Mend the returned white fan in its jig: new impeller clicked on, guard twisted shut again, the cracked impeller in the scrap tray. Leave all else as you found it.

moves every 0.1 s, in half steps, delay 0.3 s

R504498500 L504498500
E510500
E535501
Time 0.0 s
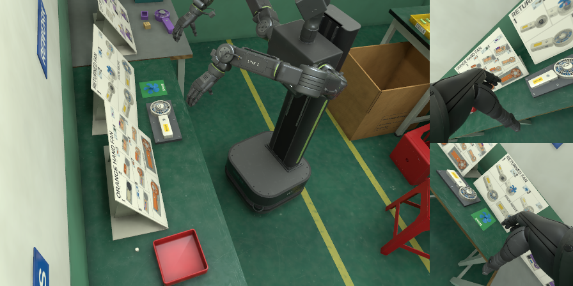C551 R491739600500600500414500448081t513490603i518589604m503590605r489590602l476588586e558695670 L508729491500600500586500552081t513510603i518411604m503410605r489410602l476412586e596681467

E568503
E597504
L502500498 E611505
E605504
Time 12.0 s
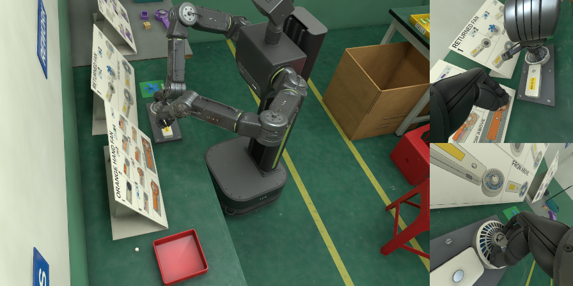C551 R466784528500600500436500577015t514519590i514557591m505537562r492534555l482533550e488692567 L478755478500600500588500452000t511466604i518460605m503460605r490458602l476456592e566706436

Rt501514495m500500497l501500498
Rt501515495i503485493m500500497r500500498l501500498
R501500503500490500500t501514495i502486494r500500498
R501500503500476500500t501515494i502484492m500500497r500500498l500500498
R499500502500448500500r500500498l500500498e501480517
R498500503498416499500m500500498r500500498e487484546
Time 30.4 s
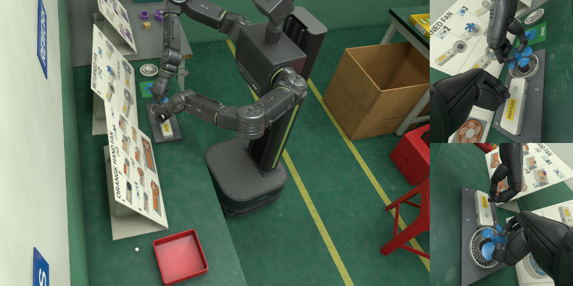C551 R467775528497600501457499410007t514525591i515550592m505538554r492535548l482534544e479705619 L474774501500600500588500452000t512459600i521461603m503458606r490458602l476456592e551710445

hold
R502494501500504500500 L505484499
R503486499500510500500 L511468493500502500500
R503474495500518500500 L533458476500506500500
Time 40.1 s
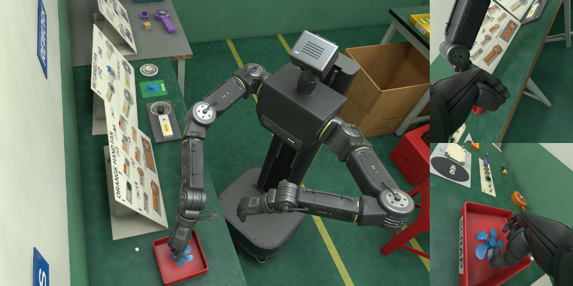C551 R499780362500600500463499407021t514516591i514562592m505537562r492534556l482534549e509720459 L551762388500600500597500476000t512459600i521461603m503458605r490458602l476456592e646709368

R521484627t499500500i500499500m499500500r500499500l500500501e442452599
R522494632t500499501i499503501m500500501l500500501e447464603
R522498632i499504501m500500501r500500501e454472602
R522500632e461476601
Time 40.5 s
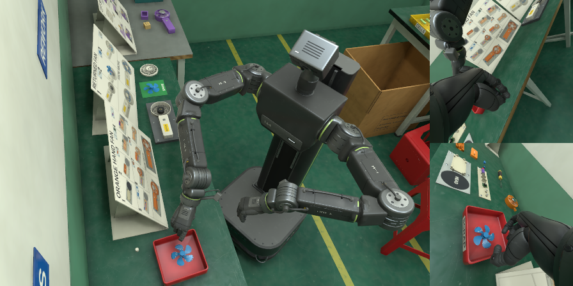C551 R501767375499600499463498407015t514520590i515558591m505537562r492534555l482533549e500707470 L551762388500600500597500476000t512459600i521461603m503458605r490458602l476456592e646708368

R523500629
R522502622503500497500
R517500600
R514502574
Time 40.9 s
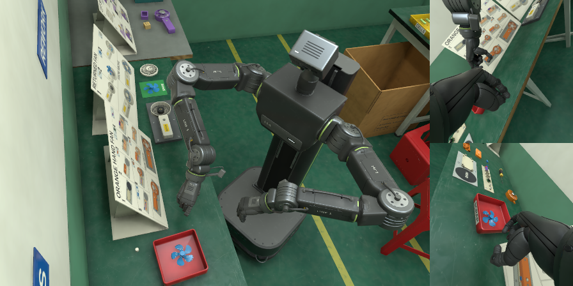C551 R505767398499600498463498407017t514519591i514560591m505537562r492534556l482533550e490700492 L551762388500600500597500476000t512459600i521461603m503458605r490458602l476456592e646709368

R508502545
hold
R502500509
hold
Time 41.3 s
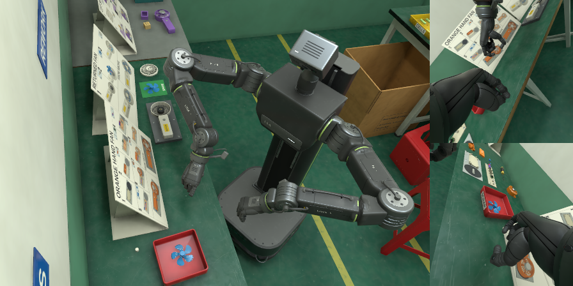C551 R508767414500600499463499407017t514519591i514560591m505537562r492534556l482533550e487700503 L551762388500600500597500476000t512459600i521461603m503458605r490458602l476456592e646709368

hold
B499497498
B496490492
B492479484
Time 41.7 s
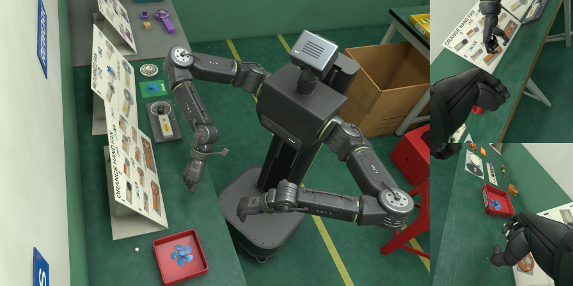C551 R508767416500600500463500407017t514519591i514560591m505537562r492534556l482533550e487700504 L551762388500600500597500476000t512459600i521461603m503458605r490458602l476456592e646709368

B488467476
B484458468
Lt495506502 B480451462
B477445458
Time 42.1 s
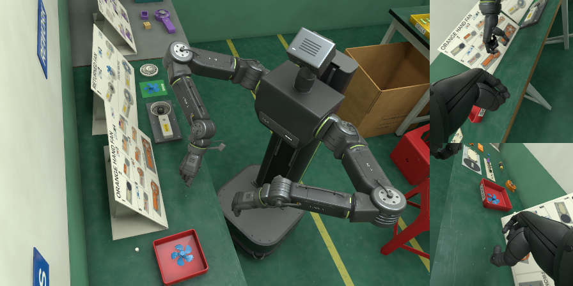C551 R501767428500600500459500409017t514519591i514560591m505537562r492534556l482533550e484700518 L543762398500600501596500471000t512459600i521461603m503458605r490458602l476456592e636708375

B476442456
B476442455
B477443455
B478446458
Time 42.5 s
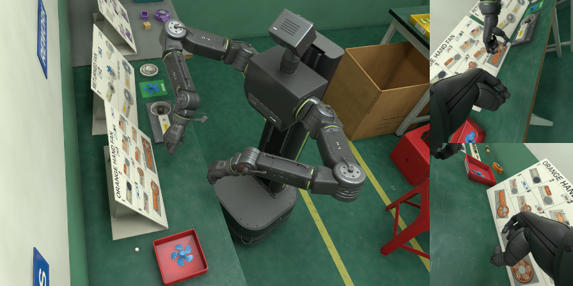C551 R484767466500600500448500415017t514519591i514560591m505537562r492534556l482533550e478700557 L522762432500600500592500460000t512459600i521461603m503458605r490458602l476456592e612709396

B480451463
B484459469
B488469476
B492480484
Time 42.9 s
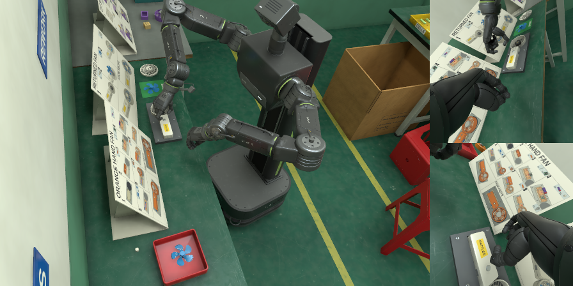C551 R472767507500600499438500422017t514519591i514560591m505537562r492534556l482533550e478700597 L505762468500600500586500448000t512459600i521461603m503458606r490458602l476456592e590709420

B496490493
hold
hold
hold
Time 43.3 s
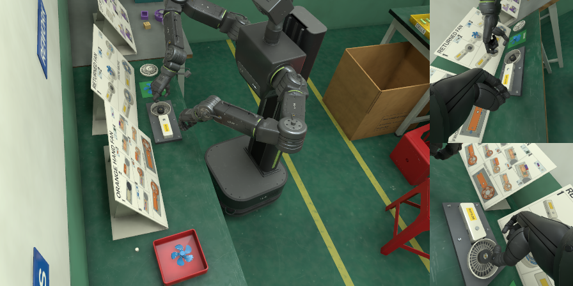C551 R468767523500600499434500425017t514519591i514560591m505537562r492534556l482533550e479700612 L499762483500600500583499444000t512459600i521461603m503458606r490458602l476456592e582709430

hold
hold
hold
hold
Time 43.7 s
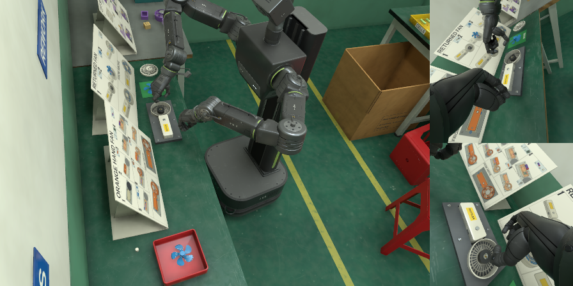C551 R468767522500600500434500425017t514519591i514560591m505537562r492534556l482533550e479700613 L499762482500600500583500444000t512459600i521461603m503458605r490458602l476456592e582709431

R494502518500496500500
R486506538500490500500
R474512571500482500500
R466516596500476500500
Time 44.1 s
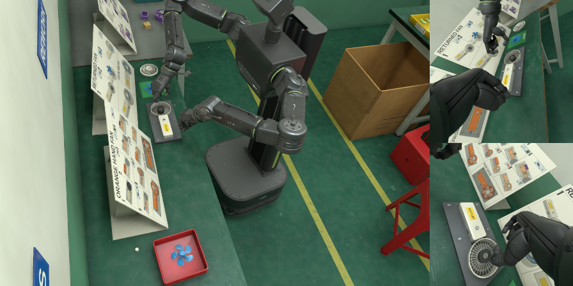C551 R468767523500600500434500425017t514519591i514560591m505537562r492534556l482533550e479700613 L500762482500600500583500444000t512459600i521461603m503458605r490458602l476456592e582709431

R458520614500470500500e537528615
R454520621500468500500e545538617
R452520625500468500500e549552610
R452524625500468500500e552552601
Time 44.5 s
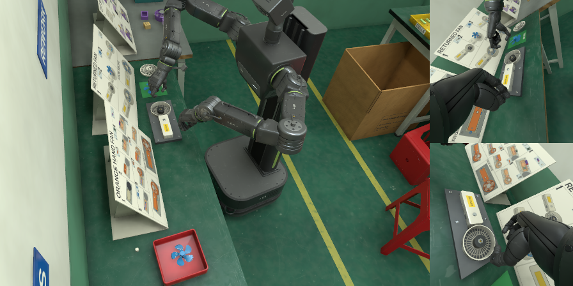C551 R464769534500600500442500418017t514519591i514560591m505537562r492534556l482533550e481703624 L500762482500600500583500444000t512459600i521461603m503458606r490458602l476456592e582709431

R456532618500468500500
R462542603500468500500
R475548569502474501500
R486548538
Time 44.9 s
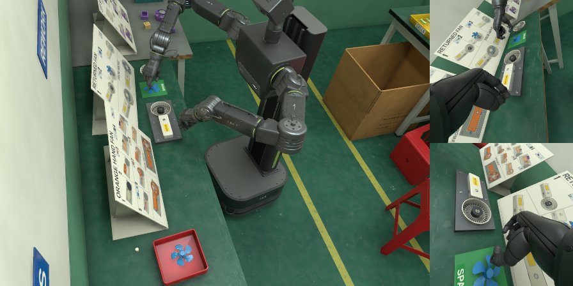C551 R455774557500600499460500408017t514519591i514560591m505537562r492534556l482533550e491713646 L499762482500600500583500444000t512459600i521461603m503458606r490458602l476456592e582709431

R495534516502492501500
Lt496506502
hold
hold
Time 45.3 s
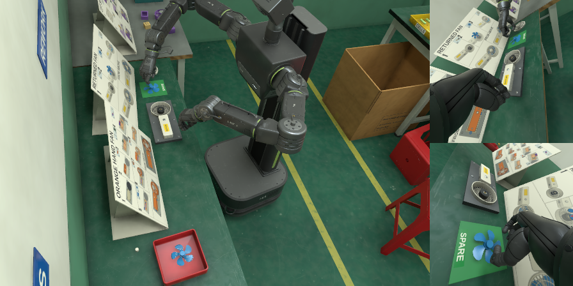C551 R451781566500600500471500404017t514519591i514560591m505537562r492534556l482533550e494717650 L499762482500600500583500444000t512459600i521461603m503458605r490458602l476456592e582709431

hold
hold
R501498498
R502498497
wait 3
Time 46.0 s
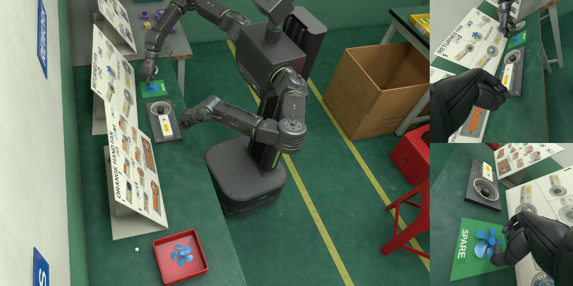C551 R451782566500600500471500404017t514519591i514560591m505537562r492534556l482533550e493717650 L499762482500600500583500444000t512459600i521461603m503458605r490458602l476456592e582709431

hold
R504510498
R506522494
R506534494
R503538495t500503500i500497500
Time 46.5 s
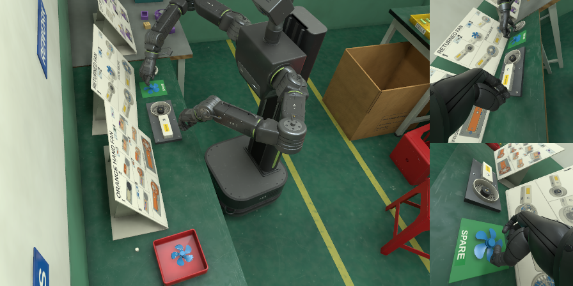C551 R451782566500600500471500404017t514519591i514560591m505537562r492534556l482533550e493717650 L499762482500600500583500444000t512459600i521461603m503458605r490458602l476456592e582709431

R504532498t501505500i501495500
R503522499
R503514499i500495500
Ri500495500
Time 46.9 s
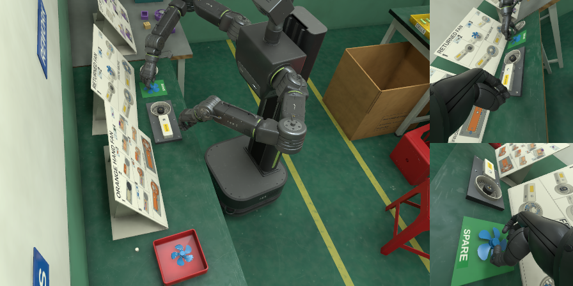C551 R452788565500600500471500404015t514520591i514559591m505537562r492534556l482533550e492719648 L499762482500600500583500444000t512459600i521461603m503458605r490458602l476456592e582709431

Rt500502499i501495500
R502500501t500502499i501495500
Rt500503500i501495500
Rt500500499i500499499
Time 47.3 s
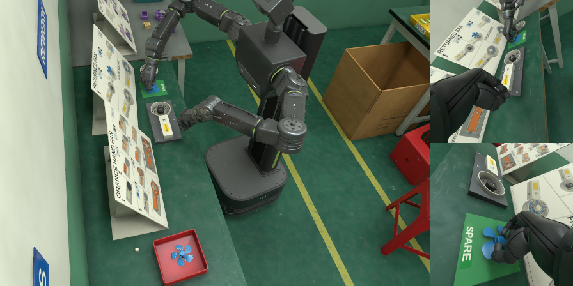C551 R452790565500600500471500404008t515524591i515553592m505536562r492534556l482533550e491719648 L499762482500600500583500444000t512459600i521461603m503458605r490458602l476456592e582709431

Rt500503498i500497497m500500498r500500498l500500498
Rt501506497i501495496m500500497
R501488498r500500497l501500498
R503470495499498502500t500504499i501495498m500500497l501500498
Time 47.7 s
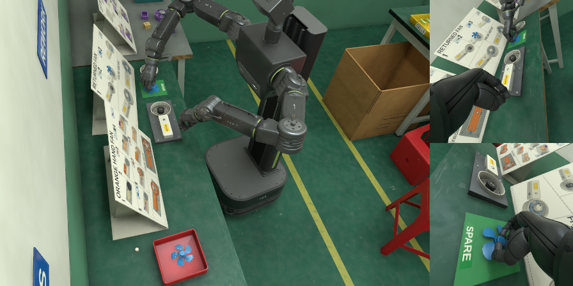C551 R452790565500600500471500404007t515524591i515551592m505536562r492534556l482533550e491719648 L499762482500600500583500444000t512459600i521461603m503458605r490458602l476456592e582709431

R508448482499494502500t499502499i500496499r500500498
R519426460500492500500m500500497r500500498l500500498
R529426431500490500500r500500498l500500498
R538446404500490500500e461464440
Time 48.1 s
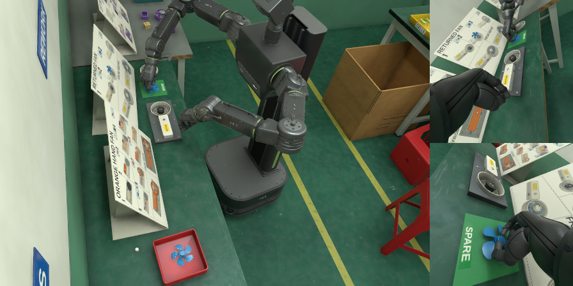C551 R452788565500600500472500404006t515525590i515551591m505537558r492534553l482533547e492719648 L499762482500600500583500444000t512459600i521461603m503458605r490458602l476456592e582709431

R545470385500488500500
R548486375500490500500
R549496378500490500500t501503499i501495498m500501499r500501499l500501499
R547502386500492500500t501504498i501495497m500501498e460480399
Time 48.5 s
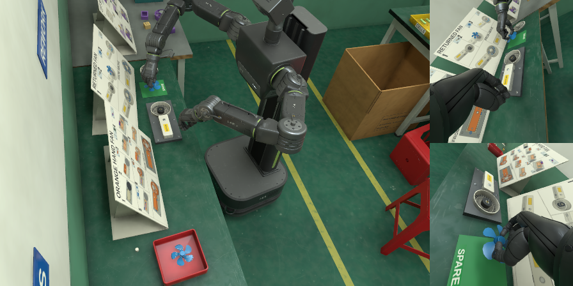C551 R456777553500600500477500403006t514525590i515551592m505537556r492533551l482533545e487713640 L499762482500600500583500444000t512459600i521461603m503458605r490458602l476456592e582708431

R540512410497492501500t500505498i501494497r500501498l500501499e469490414
R527524439497494501500t500506498i501493497m500500498l500501499
R516528470t500507497i501493496r500501498l500501499
R506520490i502492496l500501499
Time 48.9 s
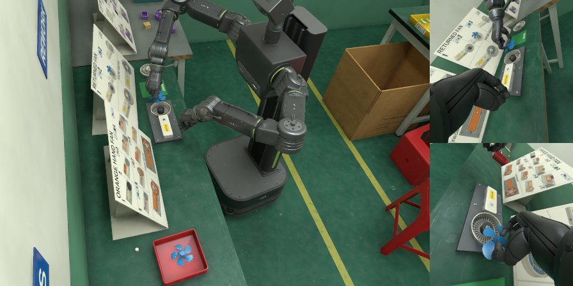C551 R464777533500600501483501402007t515525590i515551592m505537555r492534550l482534545e479710624 L499762482500600500583500444000t512459600i521461603m503458605r490458602l476456592e582709431

R504510498t500505498i501495497l500500499
Rt500503499i501497498r499501500
Rm500500501l500499501
Rr500500501
